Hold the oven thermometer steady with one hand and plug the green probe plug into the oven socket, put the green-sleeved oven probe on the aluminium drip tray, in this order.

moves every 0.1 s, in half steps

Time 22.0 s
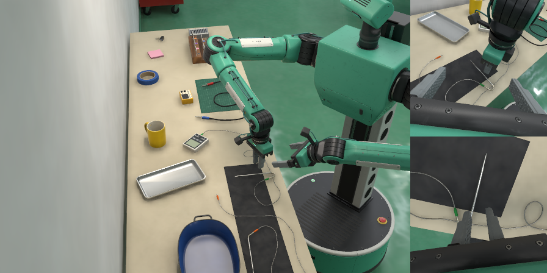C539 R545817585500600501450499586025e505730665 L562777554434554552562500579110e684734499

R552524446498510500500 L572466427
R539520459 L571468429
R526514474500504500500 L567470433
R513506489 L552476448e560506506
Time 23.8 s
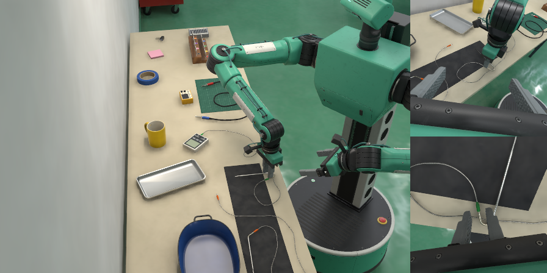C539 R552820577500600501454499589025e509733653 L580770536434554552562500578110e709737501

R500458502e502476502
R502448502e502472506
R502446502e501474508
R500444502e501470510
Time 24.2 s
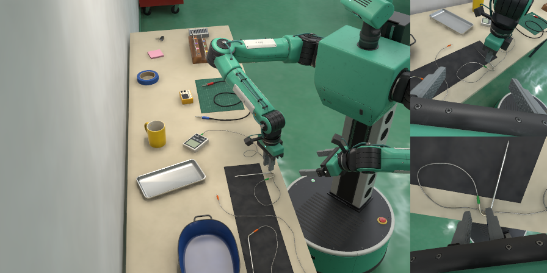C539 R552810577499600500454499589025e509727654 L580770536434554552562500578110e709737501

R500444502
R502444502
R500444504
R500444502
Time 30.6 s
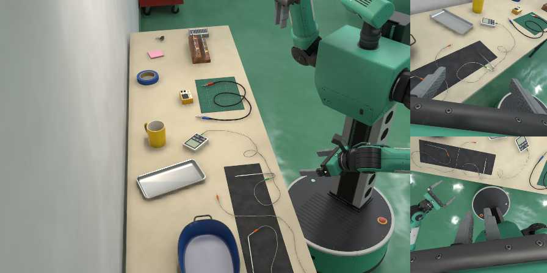C539 R552663577499600500455500589019e575651657 L580770536434554552562500578110e709736501

R502500506
hold
hold
hold
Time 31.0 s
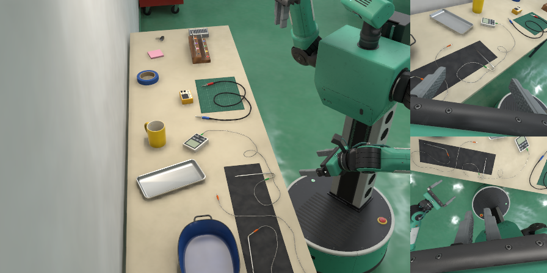C539 R553663577499600500455500589019e575651658 L580770536434554552562500578110e709736501

R500518504e483504507
R498540504e466504522
R496570504e447508534
R498594504e429518539
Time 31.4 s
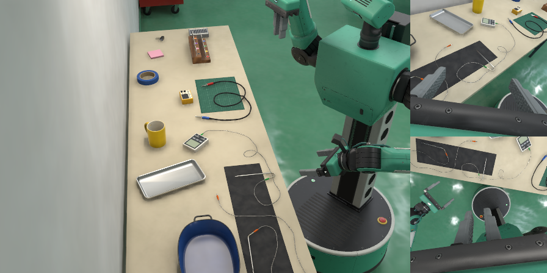C539 R552674577499600500455499589019e569652663 L580770537434554552562500578110e709736501

R500606504e415530534
R500608504e408540523
R500608502e407548513
R500608502e411554506
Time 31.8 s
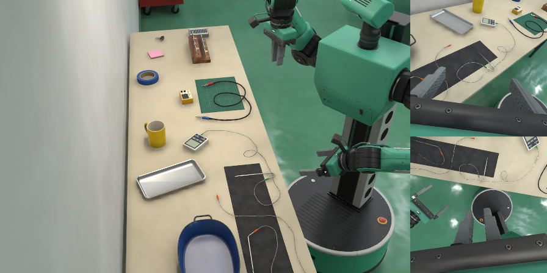C539 R552698577499600500455499589019e550659669 L580770536434554552562500578110e709736501

R500608502
R500610504498500498503
R502608504e466528500 L502498502
R500608504e472526494
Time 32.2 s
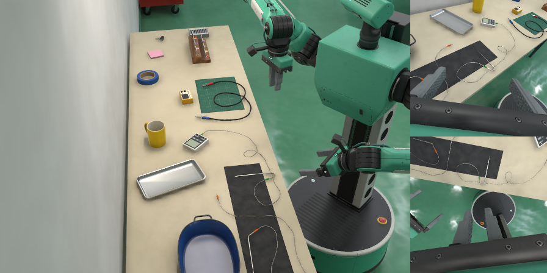C539 R552722577500600499455500589022e539667670 L580770536434554552562500578110e709736501

R500608502e473528488
R500612502e471530484
R498610502e473530480
R498608504500502500500e476530476
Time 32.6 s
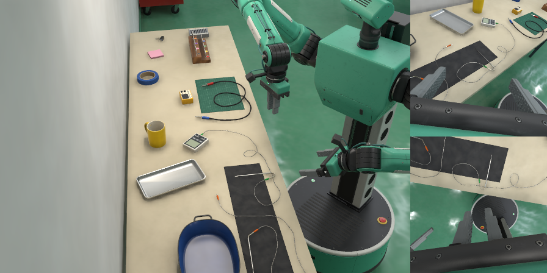C539 R552747577500600500455500589022e533673668 L580770536434554552562500578110e709736501

R500610504e476532472
R500610502e478534468
R500610502e478536466
R500608502e481538462
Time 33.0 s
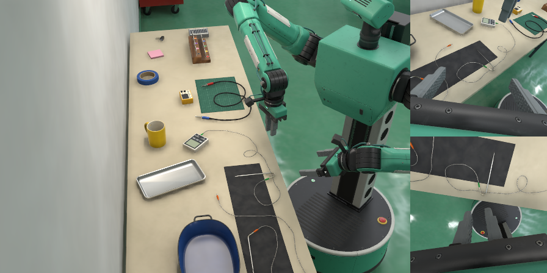C539 R552771577500600500455500589022e529679662 L580770536434554552562500578110e709736501

R500608502e471554464
R500610502500500500503e462570465
R498608502e458580467
R498606504e462580469
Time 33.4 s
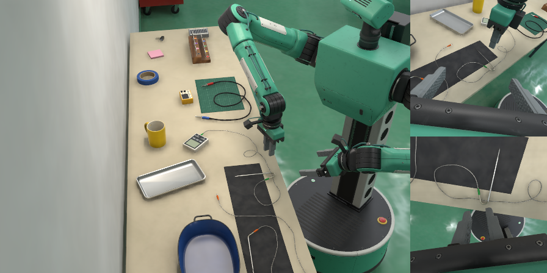C539 R552794577500600500455500590025e522693654 L580770536434554552562500578110e709736501

R500596504e470576472
R502588502e472578478
R502580502498500500500
R500574504
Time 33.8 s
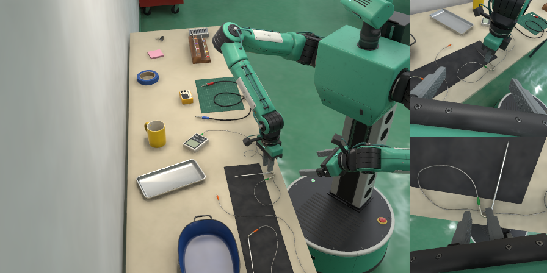C539 R552814577500600500455500590025e516708649 L580770536434554552562500578110e709736501

R500556502e487550487
R500536502e484552497
R500516502e490534499
R500504502
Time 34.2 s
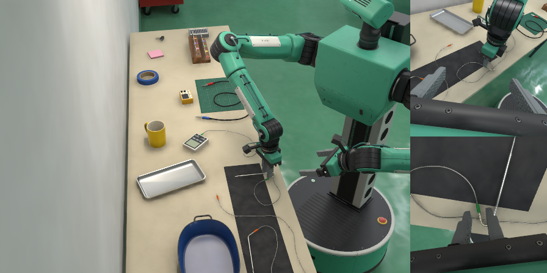C539 R552821577500600500455500589025e514717648 L580770536434554552562500578110e709736501

hold
R500498502
hold
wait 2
R498498502
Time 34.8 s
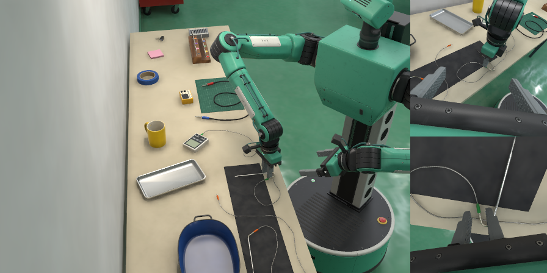C539 R552821577500600500455500589025e514717648 L580770536434554552562500578110e709736501

hold
hold
hold
R504508502
R506518502500500500493
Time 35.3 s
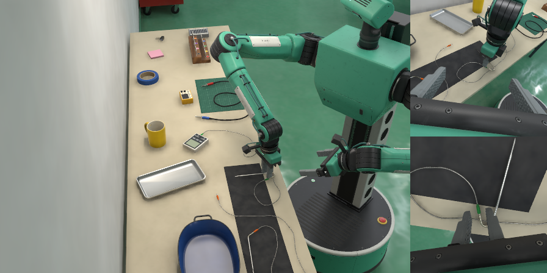C539 R551821577500600500455500589025e514717648 L580770536434554552562500578110e709736501

R504524502
R504526502
R504522504
R502514504
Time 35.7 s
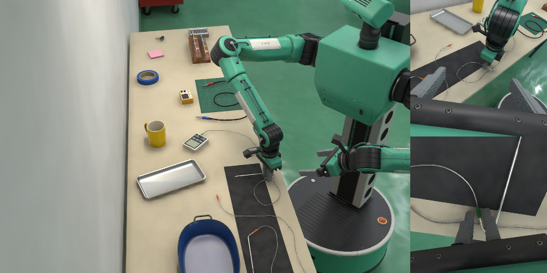C539 R552827577500600500455500589018e514721646 L580770536434554552562500578110e709736501

R500506502
R500502502
hold
R500500502500500500482
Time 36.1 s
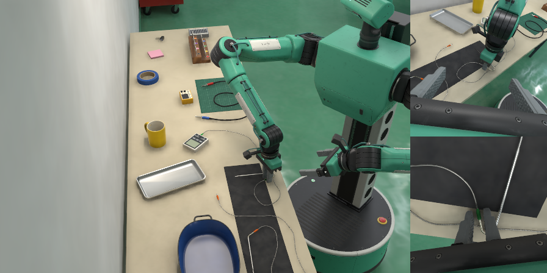C539 R552828577500600500455500589018e514721645 L580770536434554552562500578110e709736501

hold
hold
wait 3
R492490501
R482478503500498500500
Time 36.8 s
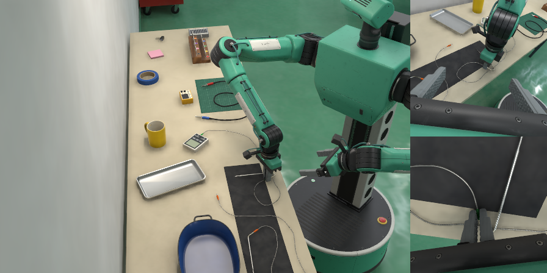C539 R552827577500600500455500589005e513721646 L580770536434554552562500578110e709736501

R468460504500496500500
R456450505500494500500e492478533
R439452506500494500500e489482539
R423466506500494500500e487494539
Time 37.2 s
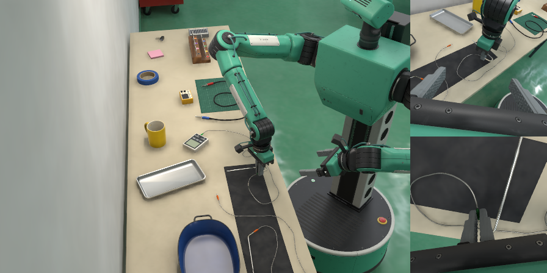C539 R542818577500600500452500588005e511717653 L580770536434554552562500578110e709736501

R409480507500490500500e485506539
R399492509500490500500e485516535
R395498506500490502500e486522529
R395500506500488502500e488522523
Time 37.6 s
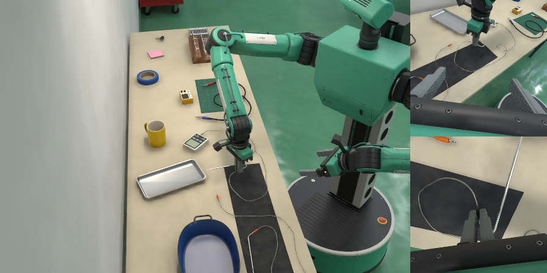C539 R521816578501600500446500584005e508719661 L580770536434554552562500578110e709737501

R395498506500488502500e491522517
R395498508500490502500e491526513
R395498508500490502500e493524508
R395498506498488502500e496522502
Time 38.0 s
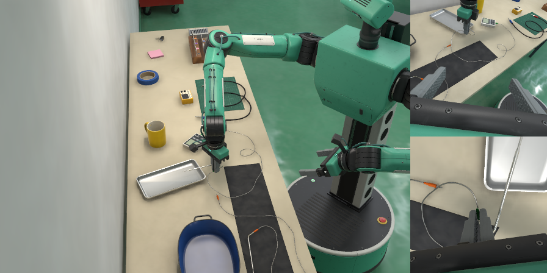C539 R499816579500600500439500579005e506724665 L580770536434554552562500578110e709736501

R397500507500488500500e497530490
R401502507500490500500e499530486
R411512506500490502500
R423518506500492504500
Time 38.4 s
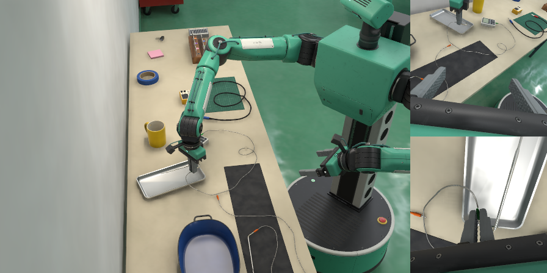C539 R477817580501600500432501574005e506730663 L580770536434554552562500578110e709737501

R446518504500494502500
R468512502
R486506501
hold
